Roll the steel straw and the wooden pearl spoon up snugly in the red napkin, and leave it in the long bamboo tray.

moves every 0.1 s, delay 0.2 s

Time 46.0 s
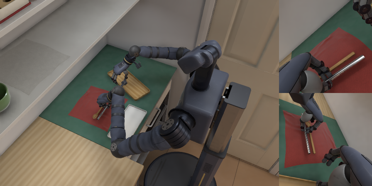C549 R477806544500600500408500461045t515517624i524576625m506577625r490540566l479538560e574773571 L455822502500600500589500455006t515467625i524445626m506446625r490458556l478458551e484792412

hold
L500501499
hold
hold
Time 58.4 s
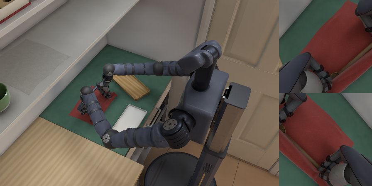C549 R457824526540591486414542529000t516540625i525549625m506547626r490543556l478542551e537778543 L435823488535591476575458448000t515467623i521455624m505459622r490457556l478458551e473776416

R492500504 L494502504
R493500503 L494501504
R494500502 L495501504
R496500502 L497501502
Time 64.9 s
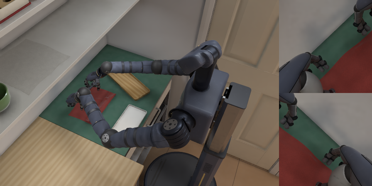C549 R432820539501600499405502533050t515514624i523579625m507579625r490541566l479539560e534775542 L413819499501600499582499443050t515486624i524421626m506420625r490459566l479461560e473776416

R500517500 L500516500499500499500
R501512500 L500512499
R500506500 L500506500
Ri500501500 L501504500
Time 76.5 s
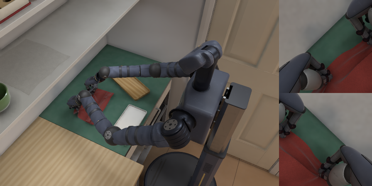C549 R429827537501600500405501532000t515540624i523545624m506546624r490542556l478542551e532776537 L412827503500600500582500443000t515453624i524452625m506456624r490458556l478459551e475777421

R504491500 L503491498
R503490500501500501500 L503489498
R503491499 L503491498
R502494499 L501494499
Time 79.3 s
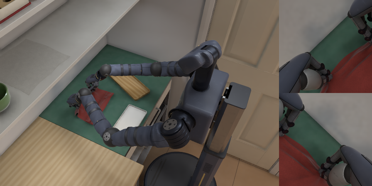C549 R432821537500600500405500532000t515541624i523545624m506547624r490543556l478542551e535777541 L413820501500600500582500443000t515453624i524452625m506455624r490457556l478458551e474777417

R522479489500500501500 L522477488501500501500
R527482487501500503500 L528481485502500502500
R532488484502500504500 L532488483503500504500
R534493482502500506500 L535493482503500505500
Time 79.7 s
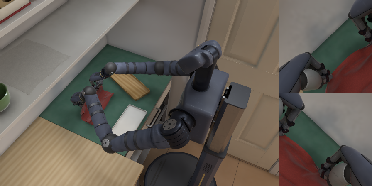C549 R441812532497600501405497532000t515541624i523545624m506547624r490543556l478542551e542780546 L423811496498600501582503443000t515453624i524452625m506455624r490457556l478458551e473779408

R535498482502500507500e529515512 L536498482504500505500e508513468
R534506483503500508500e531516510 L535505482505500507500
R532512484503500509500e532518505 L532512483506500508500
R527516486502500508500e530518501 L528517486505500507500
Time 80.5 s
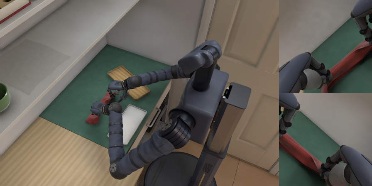C549 R466819520474596509409473531000t515541624i523545624m506547624r490543556l478542551e567794552 L448818484477596515579527445000t515453624i524452625m506455624r490457556l478458551e485793383

R512514494502500505500 L512515494503501504500
R507509496 L507509497
L502503499
hold
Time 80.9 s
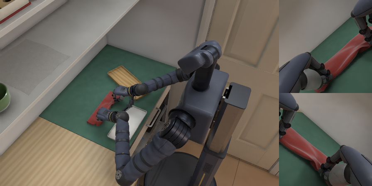C549 R471825517468594511411466531000t515541624i523545624m506547624r490543556l478542551e574798550 L453824481472594519577534446000t515453624i524452625m506455624r490457556l478458551e491797378

hold
hold
hold
hold
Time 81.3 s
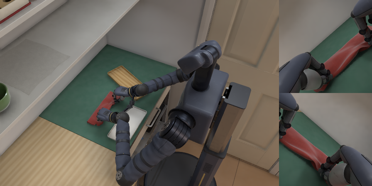C549 R470825517468594511411466531000t515541624i523545624m506547624r490543556l478542551e574798550 L453824481473594519577534446000t515453624i524452625m506455624r490457556l478458551e491797378

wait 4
Rt505534481i495486493m499486491 Lt505467480i494516492m498514490r500500501
Rt502517492i499500499m500501497r500498502l500499501 Lt502487492i498502498m500498497r500502502l501501503
Rt500489500i502519502m501521501r500499504l501498506 Lt500516500i500483501m501478502r500502506l501502507
Rt501471502i501529501m501529503r500499506l501498505 Lt500527501i500473500m501471501r500502509l500502505
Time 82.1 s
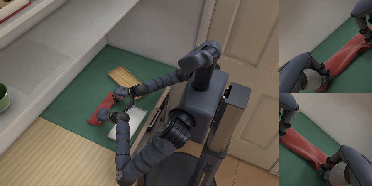C549 R470825517468594511411466531000t514544622i523547625m505545622r490543556l478542551e574798550 L453824481473594519577534446000t516452623i524451625m506454624r490458557l478459551e491797378

Ri501523501m500523503r500499505l500499504 Lt499534502m500474502
Ri499517500m500515501 Lt499523501i499484500m500484500l500500502
Rr500500502l500500502 Lt499510500r500500502
Rt500495500r500500502 Lt500505500
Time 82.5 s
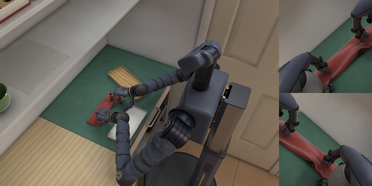C549 R470825517468594511411466531040t515519624i525575626m506574625r490541563l478540556e574798550 L453824481472594519577534446041t515480624i524424626m506425625r490460565l478461557e491797378

Rt500495500r500500502 Lt500505500l500500502
Rt500494500r500500502l500500501
Rr500500502 Lt500506501
Rt500494501l501500501
Rt500494501 Lt500506501
Rt500493501 Lt500507500
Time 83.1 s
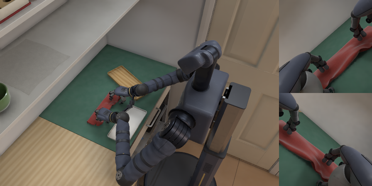C549 R470824517468594511411466531046t515517624i524578626m506578625r490541566l479540559e574798550 L453824481473594519577534446046t515483624i523422626m506422625r490460566l478461560e491797378

Rl500499501
Rt500493500
Rt500493500 Lt500507501
Rt500492500
R502501499 L502501499t500507501
R506499497 L506500497
R510497495 L509498494t500507500
R512493494 L511494493
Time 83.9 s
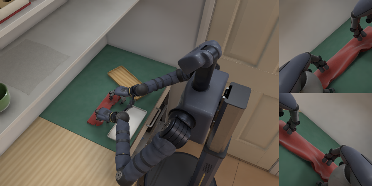C549 R471824517468594511411466531049t515514624i524578626m506578625r490541566l479539560e574798550 L453824481473594519577534446048t515485625i523422626m506422625r490460566l478461560e491797378

R510486495t499500500 L510488495
R506478497t500505500 L507480497t500497500
R496476497499501498500e484493501 L499475495499501499500t500495500
R480483494497503494500t500504500e465493493 L487474489496506496500t500495500
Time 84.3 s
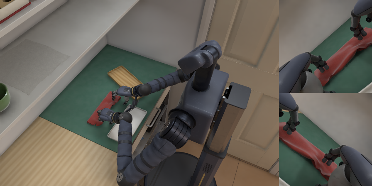C549 R476820515468594511411466531054t515510624i524578626m506578625r490541566l479539560e575798551 L458820479473594519577533446054t515491625i523422626m506422625r490460566l478461560e492796376

R467491491496504490500t500502500 L475475483492511493500
R461497490495505488500 L466478478490514491500t500498500
R460500490495505488500t500501500 L462480476490516490500
R460501490495505488500 L463481476490516490500
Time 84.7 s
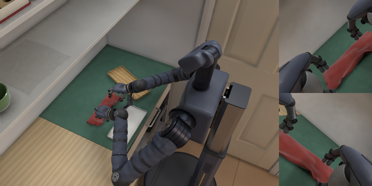C549 R466813512479597508410477536049t515514624i524578626m506578625r490541566l479539560e557795545 L451809473481597514572523435049t515486625i523422626m506422625r490460566l478461560e482784370

R464500491495505489500 L468483480491514491500
R472500493496504492500 L477487486494510493500
R482501496498502495500 L486492491496506495500
R492500499
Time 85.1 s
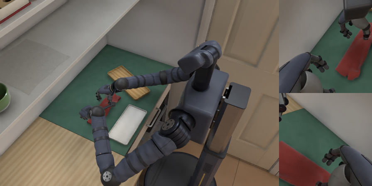C549 R450814507497600501410497544048t515515624i524579626m506578625r490541566l479539560e540789533 L437802463497600502558504419048t515485625i523422626m506422625r490460566l478461560e475771367

R499499500 L500499499
L501500500
hold
R500503500
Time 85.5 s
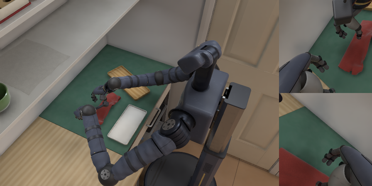C549 R447814506500600500411500545048t515515624i524578626m506578625r490541566l479539560e538788532 L434800461500600500555500417048t515485625i523422626m506422625r490460566l478461560e474770368

R501510500
R502516500
R502518500500499500500
R502517500
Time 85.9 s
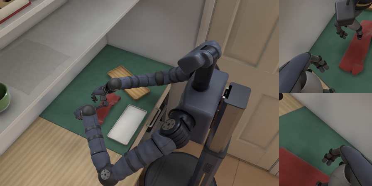C549 R447817506500600500411500545048t515515624i524578626m506578625r490541566l479539560e539789532 L434800461500600500555500417048t515485625i523422626m506422625r490460566l478461560e474770368

R501515500
R500512500
R500510500
R501508500
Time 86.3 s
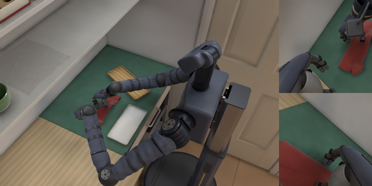C549 R448824506500600500410500544048t515515624i524578626m506578625r490541566l479539560e541792531 L434800461500600500555500417048t515485625i523422626m506422625r490460566l478461560e474770368

Re501499503
R500501501
hold
hold
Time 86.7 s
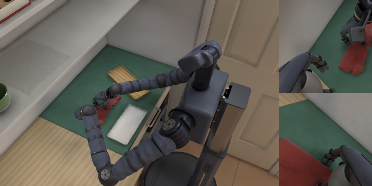C549 R448827506500600500410500544048t515515624i524578626m506578625r490541566l479539560e541792531 L434800461500600500555500417048t515485625i523422626m506422625r490460566l478461560e474770368

Rt500505500i500494500m500495500
hold
Ri500493500m500495500
Rt500505500i500493500m500495500
Rt500505500i500493500m500495500
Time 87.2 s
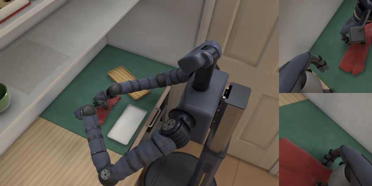C549 R448827506500600500410500545041t515517625i524573626m506574625r490541566l479539560e541792531 L434800461500600500555500417048t515485625i523422626m506422625r490460566l478461560e474770368

Ri500493500m500495500
Rt500506500i500493500m500495500
Rt500506500i500492500m500495500
Rt500507500i500492499m500495500
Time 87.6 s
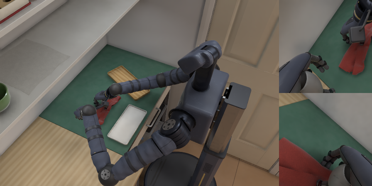C549 R448827506500600500410500544032t515520625i524566626m506568625r490541566l479539560e541792531 L434800461500600500555500417048t515485625i523422626m506422625r490460566l478461560e474770368

Rt500505500i500490499m500494500
Rt500503499i499495498m500494499
Ri499497499m500494500
Rm500494499
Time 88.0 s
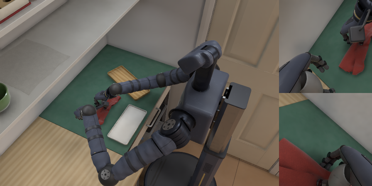C549 R448826506500600500410500544026t515521625i525560627m506563626r490541566l479539560e541792531 L434800461500600500555500417048t515485625i523422626m506422625r490460566l478461560e474770368

Rm500493499
Rm500495499
Rt501510499i499495499m500495498r500500499l500500499
Rt501516497i499493497m499493496r500500497l501500498
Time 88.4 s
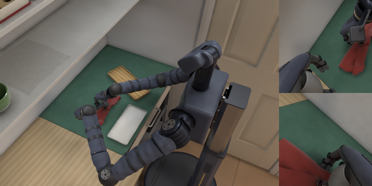C549 R448827506500600500410500544026t515519625i524560626m507560627r490541566l479539560e541792532 L434800461500600500555500417048t515485625i523422626m506422625r490460566l478461560e474770368

Rt502520496i498491497m499490495l501500497
Ri498491497r500500497
Rr500500497l501500497
Rr500500497
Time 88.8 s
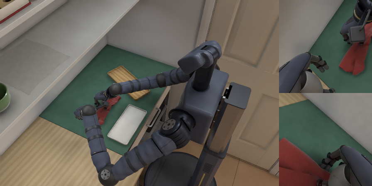C549 R448826506500600500410500544024t515520625i524558625m506560626r490541564l479539557e541792532 L434800461500600500555500417048t515485625i523422626m506422625r490460566l478461560e474770368

Rr500500497l501500498
Rr500500497l500500498
R500501500l500500498
R500497500r500501497l500501498
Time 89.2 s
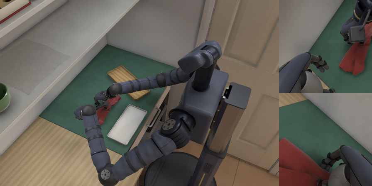C549 R448826506500600500410500544024t515520625i524558626m506560626r490540560l480539555e541792532 L434800461500600500555500417048t515485625i523422626m506422625r490460566l478461560e474770368

R500494500
R500492500t501517496l500501499
R500492500t501509498m500495498r499501499l500501499
R500488500t500501500i500500501m500499500l500501500
